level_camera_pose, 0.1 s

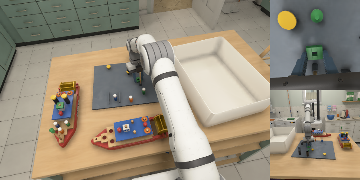R -13 770 675, 8 98 -19, 93 0 38, 33. Base. Camera 796, -4 79 61, 100 5 0
R497693419508598481593500538033 B500500500

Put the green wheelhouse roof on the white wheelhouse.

R497692419508598481593500538020
